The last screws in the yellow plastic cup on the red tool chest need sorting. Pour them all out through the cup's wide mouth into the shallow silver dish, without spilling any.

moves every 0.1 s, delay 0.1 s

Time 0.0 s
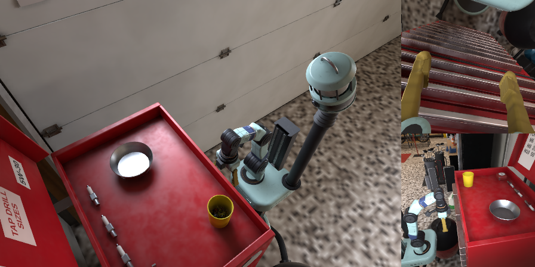C551 R522734389500600500558500419100e555704415

hold
R500498500
R500495500e500495500
R500490500e501488501
R500484500e501482501
R500479500e500480500
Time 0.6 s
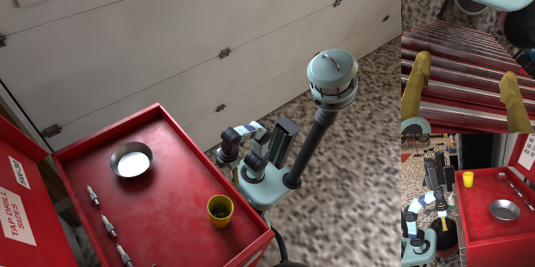C551 R522731389500600500558500419100e555701415

R500475500e499479499
R499473500e500478500
R499475500e501478501
R500476500e501478501
R500477500e501478501
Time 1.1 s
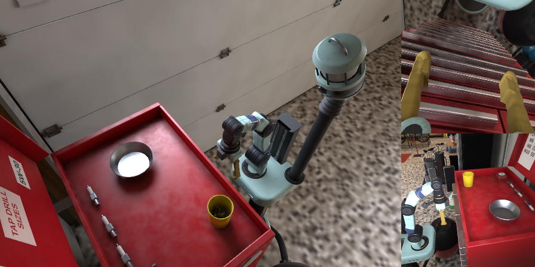C551 R522718389499600499558500419100e555689415

R500477500e501478501
R500476500e501478501
R500476500e501478501
R500477500e500478500
R500476500e501478501
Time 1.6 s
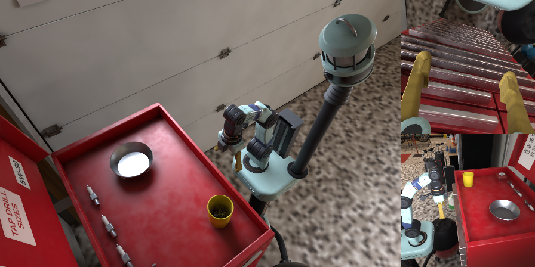C551 R522704389499600499558500419100e555674415

R499477500e500478500
R499477500e500478500
R500476500e501478501
R500476501e501478501
R500476501e501478501
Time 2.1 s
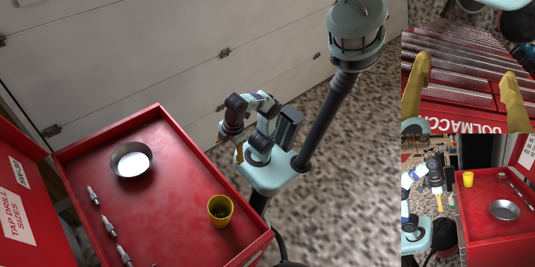C551 R522693389499600499558500419100e555664415

R500478500e500478500
R500481500e500478500
R499486500e501481501
R499492500e501489501
R500497500
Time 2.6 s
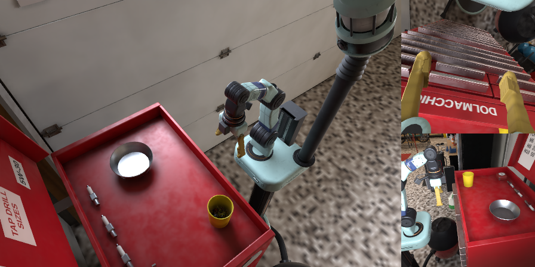C551 R522683389500600500558500419100e555653415

hold
hold
R500499500
hold
R500500500500499500500
R499499499500497501500
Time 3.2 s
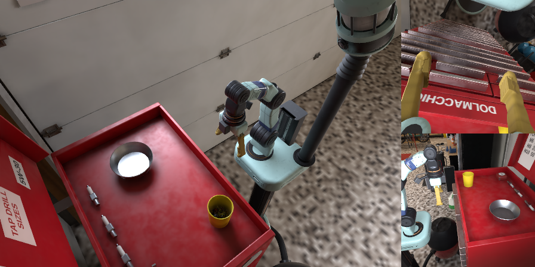C551 R522683389500600500558500419100e555652415

R499498498500494503500
R499498497499488506500
R498497495499482509500
R497495493500477511500
R497494491500473513500
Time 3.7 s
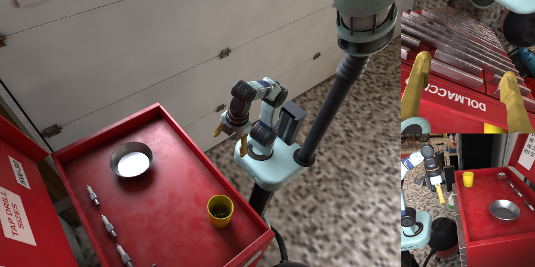C551 R521681386487599498578509438100e558652417

R496494489501470513500
R497493489502469513500
R497493488503469514500
R497493487504470514500
R498492486506470513500
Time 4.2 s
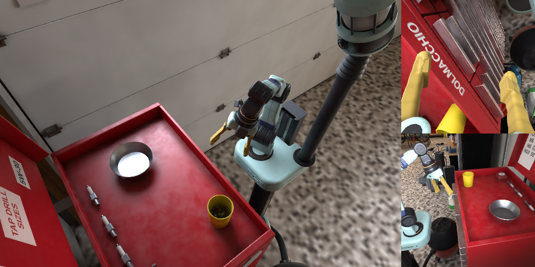C551 R519678380466593489594533490100e561652422

R498492485506470513500
R498492484507470514500
R499492484508470514500
R499492483509471514500
R499492482509472515500
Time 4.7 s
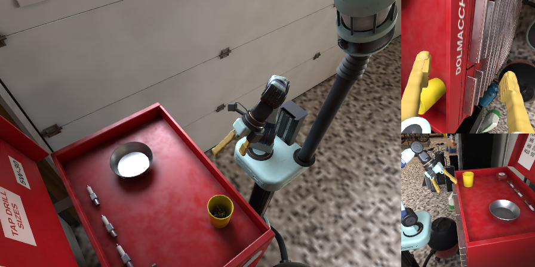C551 R518673371452585479572552546100e561652423

R500492480510472515500
R500492479511472515500
R500492477512473516500
R500492476513474517500
R501492475513474518500
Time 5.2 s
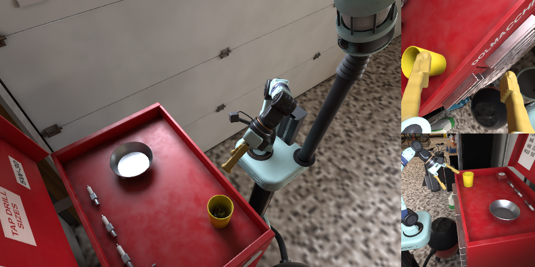C551 R518669361442576470527552581100e560652421

R502492473513475518500
R502492472514476518500
R502493471514477519500
R502494470514478520500
R502495471513480519500
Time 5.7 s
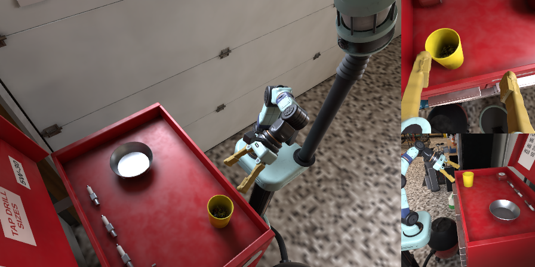C551 R519665345433563461472527592100e559652414

R502496476511484516500
R502497482509489512500
R501498488506493508500
R500499493503495505500
R500499497
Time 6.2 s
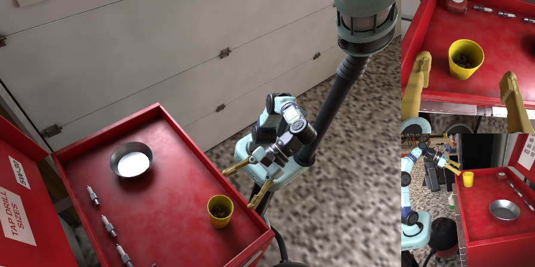C551 R520664335429555456448500585100e560653407

hold
hold
R497504499
R493510496
R487517493
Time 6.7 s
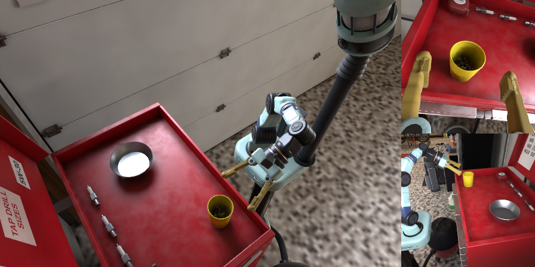C551 R520665334429554455447500585100e560653407

R483523490
R481526489
R482525489
R485521491
R488517493
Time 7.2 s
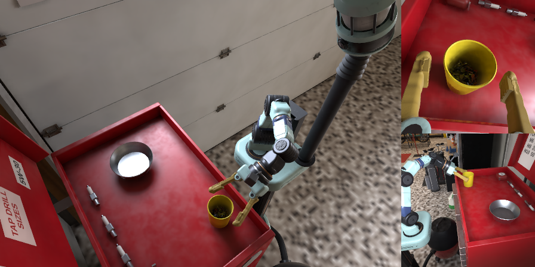C551 R511677328429554455447500585100e558653405

R492511496
R495506498
R498503499
hold
hold
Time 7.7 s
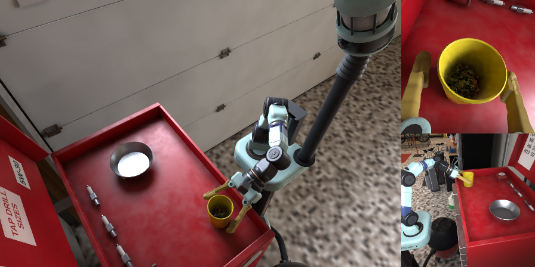C551 R507682326429554455447500585100e557654403

hold
R500499501500501500460
R500500501500501500460
R500500500500500500460
hold
hold
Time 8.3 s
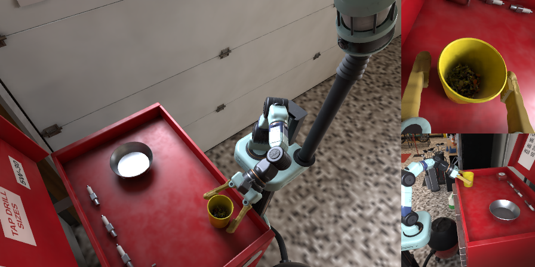C551 R508682326429554456447500585100e557654403

R500500500500500500460
R500500500500500500460
R500500500500500500490
R500498500500500500490
R499494500500500500490
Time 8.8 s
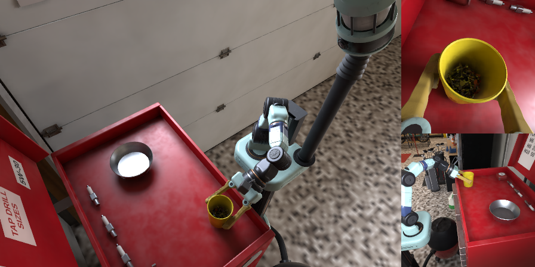C551 R508682326429554456447500585069e557654403

R497487501499500500500
R494479504
R485474507498500500500
R473473511496499500500
R462476514494500500500
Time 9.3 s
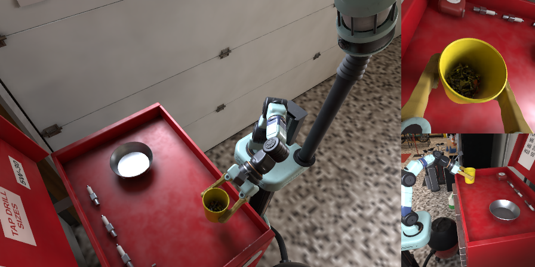C551 R503672328429554454447502585069e556654403

R456482517492501499500
R454488517490502498500
R454492518490503498500
R455495518489504497500
R457497517488504495500
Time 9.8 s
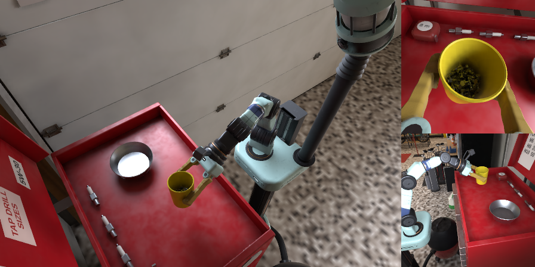C551 R479665337431549447449518584069e550654406

R458499516488504494500
R459500515487505493500
R462502515486506493500
R465504514486506492500
R470504512487506492500
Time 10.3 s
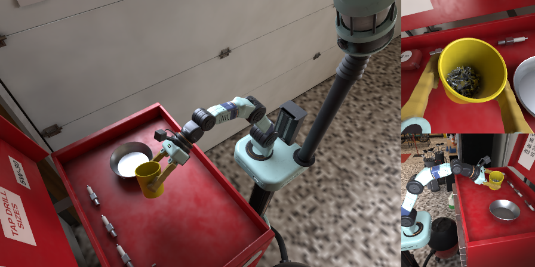C551 R457665345432543441459545580069e539657405

R477504509489505492500
R484503506491504494500
R490502504494503496500
R496501502497502497500
hold
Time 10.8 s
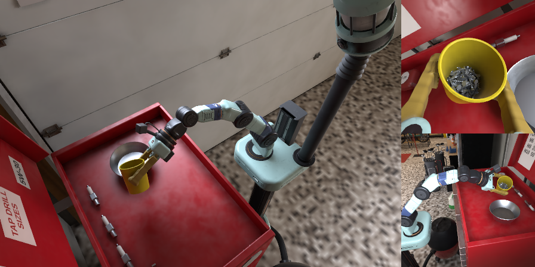C551 R447667348433541438471562573069e529663405

hold
hold
hold
hold
hold
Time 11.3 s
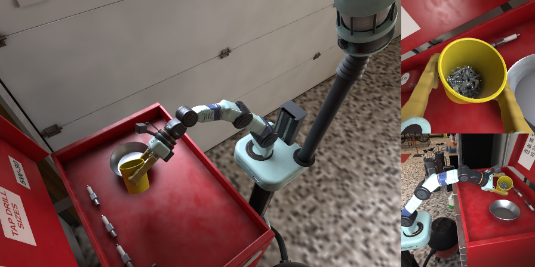C551 R447667348433542439471562573069e529663404

R500500502498501499500
R499500503495502496500
R499499505492503493500
R498499506489505490500
R497500507487506489500
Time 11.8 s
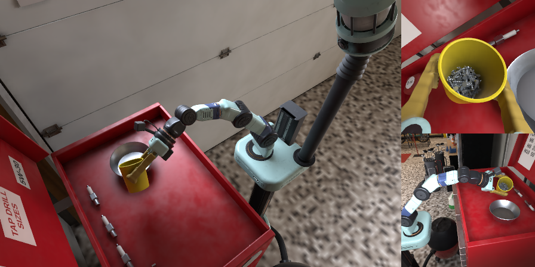C551 R447667350434541437479570568069e529663405

R496500507487506488500
R497499506487506488500
R497499506487506488500
R496499506487507489500
R496500505486507489500
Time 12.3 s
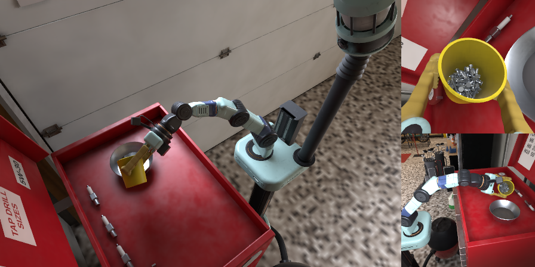C551 R445667353436540435504587549069e527664407

R497500505486506488500
R497500505487505488500
R497500504487505489500
R497500504488505490500
R497500504489505490500
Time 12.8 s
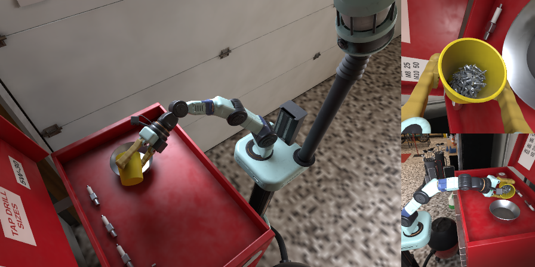C551 R442667355437536432527593524069e525664409

R498500503489504490500
R498500503490504491500
R498500503491504492500
R498500503491503493500
R498500503492503493500
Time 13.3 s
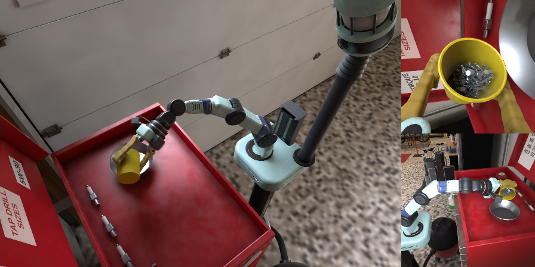C551 R441668357437534430544590504069e524665410

R498499504492503493500
R498499503492503493500
R498500503492503493500
R498500503492502493500
R498500504492502493500
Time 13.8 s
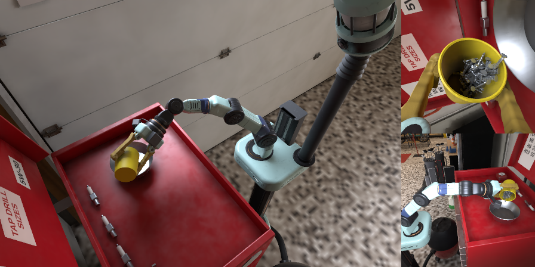C551 R440668358438531428556582488069e524665411

R499499504492503493500
R499500503492503493500
R499500503493502493500
R498500504493502493500
R498500504492503493500
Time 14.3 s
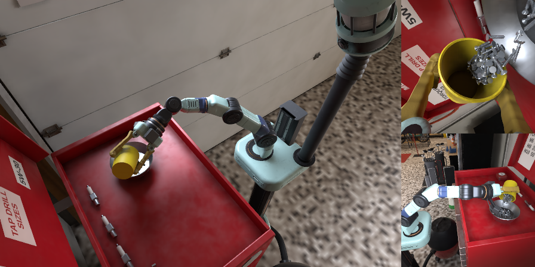C551 R439668360439529426565571474069e523666412

R498500503491503492500
R498500504491502492500
R497500504491502491500
R497501504491503491500
R498501503492503493500
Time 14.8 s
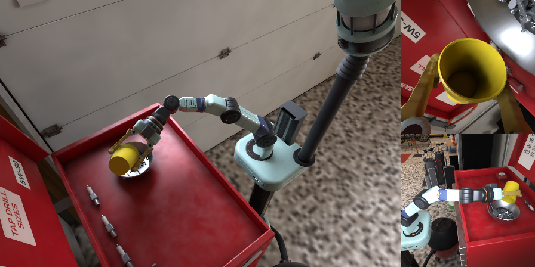C551 R437668362439525425574552458069e521667413

R499500502494502495500
R500499501497501497500
R500500501499500499500
hold
hold
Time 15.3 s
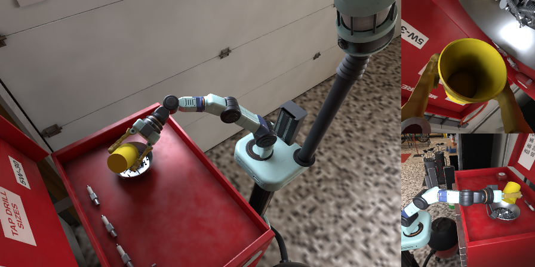C551 R437668363439524424576546454069e521667414

R500499500502500502500
R501498500504499504500
R503498499507498507500
R504498498511498510500
R507498496515497514500
